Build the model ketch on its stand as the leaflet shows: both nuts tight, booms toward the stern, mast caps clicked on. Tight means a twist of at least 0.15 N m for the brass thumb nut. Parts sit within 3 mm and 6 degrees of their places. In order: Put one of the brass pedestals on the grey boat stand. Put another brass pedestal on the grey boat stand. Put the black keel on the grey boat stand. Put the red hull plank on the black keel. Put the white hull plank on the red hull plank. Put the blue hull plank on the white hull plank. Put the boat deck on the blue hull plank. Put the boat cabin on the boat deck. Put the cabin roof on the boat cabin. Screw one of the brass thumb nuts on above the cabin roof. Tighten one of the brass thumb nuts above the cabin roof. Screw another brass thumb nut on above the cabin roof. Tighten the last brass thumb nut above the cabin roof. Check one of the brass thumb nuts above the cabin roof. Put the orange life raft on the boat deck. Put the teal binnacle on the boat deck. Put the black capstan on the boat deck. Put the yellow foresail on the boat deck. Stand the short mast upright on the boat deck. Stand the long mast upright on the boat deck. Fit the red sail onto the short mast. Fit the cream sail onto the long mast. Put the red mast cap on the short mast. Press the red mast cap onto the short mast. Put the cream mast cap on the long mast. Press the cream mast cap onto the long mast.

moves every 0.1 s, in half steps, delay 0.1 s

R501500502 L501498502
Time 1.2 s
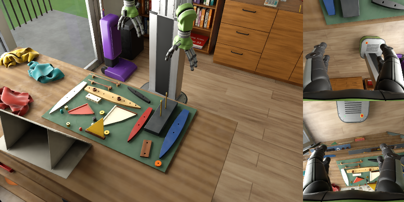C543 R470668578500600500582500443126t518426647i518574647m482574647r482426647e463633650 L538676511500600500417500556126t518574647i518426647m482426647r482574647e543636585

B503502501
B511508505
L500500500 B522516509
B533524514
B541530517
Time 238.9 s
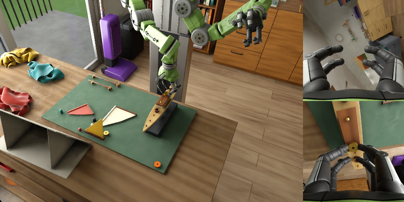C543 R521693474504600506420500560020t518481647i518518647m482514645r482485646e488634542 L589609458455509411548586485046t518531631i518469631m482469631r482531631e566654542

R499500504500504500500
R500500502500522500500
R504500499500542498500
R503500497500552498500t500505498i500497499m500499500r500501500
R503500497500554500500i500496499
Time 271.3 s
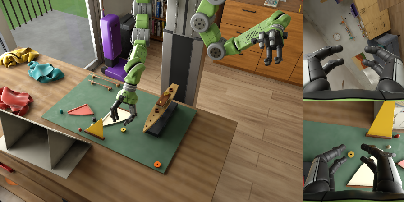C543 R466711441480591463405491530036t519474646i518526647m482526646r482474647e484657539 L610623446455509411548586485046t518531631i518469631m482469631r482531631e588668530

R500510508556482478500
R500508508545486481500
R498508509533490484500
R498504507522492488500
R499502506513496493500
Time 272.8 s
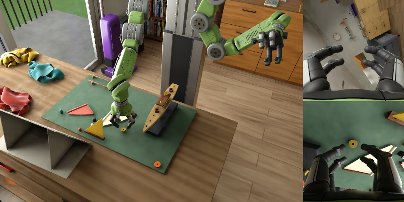C543 R467722445500600507401499513036t519474646i518526647m482526646r482474647e478639514 L610623446455509411548586485046t518531631i518469631m482469631r482531631e588668530

R499520502
hold
R499504504
hold
hold
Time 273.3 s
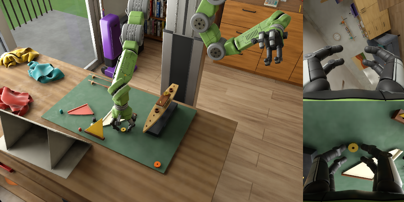C543 R467725444500600507401499513035t519474646i518525646m482526646r482474647e478640513 L610623447455509411548586485046t518531631i518469631m482469631r482531631e588668530

Rt500505500i500495500m500495500r500506500
Rt500510500i500489500m500489500r500511500
Rt500508500i500492500m500492500r500508500
Rt500510497i500484495m500484495r500516495
Rt500520491i500470486m500471486r500530485
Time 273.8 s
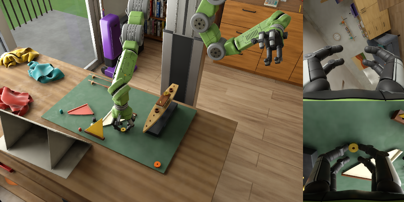C543 R467725444500600506401499513020t519482646i518518646m482515645r482485646e478640513 L610623446455509411548586485046t518531631i518469631m482469631r482531631e588668530

Rt500528485i500461477m500465478r500536477
Ri500464479m500475485r500525484
Rt500527486r500524485
Rt500526487i500464480r500524486
Ri500465480m500477486r500523486
hold
R499490504t499525488i500466481m500478487r500522486
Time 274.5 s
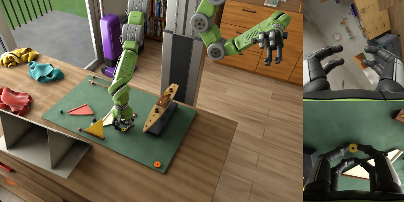C543 R467725444501600507401500513016t519483645i518516645m482505641r482495642e478640513 L610623446455509411548586485046t518531631i518469631m482469631r482531631e588668530

R499470504i500466482m500479488r500522487
R508442506500494500500t500524489
R522418513500484500500i500467482r500521487
R538406520500474500500
R556408526502466500500t500523490i500467483m500480489r500520489
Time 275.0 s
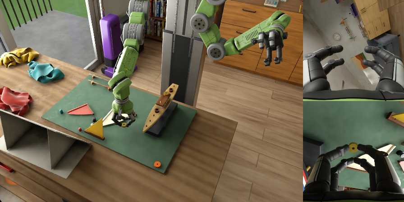C543 R470712446500600506400499505017t519484645i518516646m482505641r482495642e481640520 L609623446455510411548586485046t518531631i518469631m482469631r482531631e588668530

R569416530502462500500t500522490i500468484m500481490r500519489
R575422531502460500500i500469484m500482490r500518490
R582428533502460500500t500521490i500470485m500483491r500517490
R587434536504460499500t499520491i500472486m500484491r500516491
R585446537504462499500t499519492i500472487m500485492r500515492
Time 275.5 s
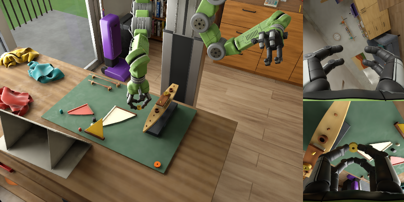C543 R490691454498600505405499470017t519484646i518516646m482506642r482495642e490635528 L610623446455509411548586485046t518531631i518469631m482469631r482531631e588668530

R581460536502468501500i500473487
R569484530502476500500t500518492m500486493
R551512523504482499500i500474488r500514493e519492512 Le500502500
R530528515502488500500m500487493e512498507
R514530507500492500500i500475488r500513493e505508505
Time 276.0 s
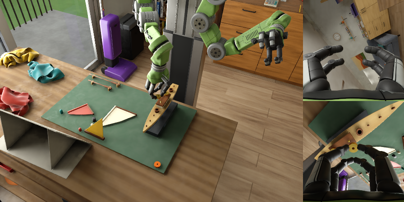C543 R508686461496600506415499448017t518483646i518516646m482506642r482495642e497632533 L610623447455509411548586485046t518531631i518469631m482469631r482531631e588668530

R503522505e502510501
hold
R499500502500500498500
hold
Rt500517492i500476489m500488494
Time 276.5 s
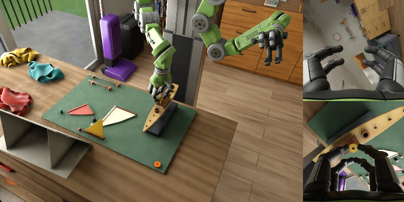C543 R509690461496600506416500446017t518483646i518516646m482506642r482495642e497633533 L610623446455509411548586485046t518531631i518469631m482469631r482531631e588668530

hold
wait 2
Rt501518492i499475488m500487493
hold
hold
R501498504
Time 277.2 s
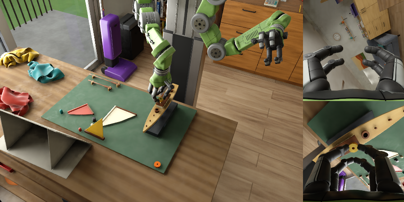C543 R509690461496600506416500446017t519484646i518516646m482506642r482495642e497633533 L610623446455509411548586485046t518531631i518469631m482469631r482531631e588668530

R503498503
R502502501
R500506502
R499508502
R499508502
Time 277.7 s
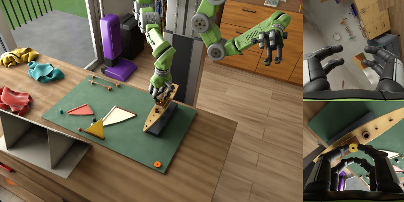C543 R509691461496600506416500446017t519484646i518516646m482506642r482495642e497634533 L610623446455509411548586485046t518531631i518469631m482469631r482531631e588668530

hold
hold
hold
R499500504
hold
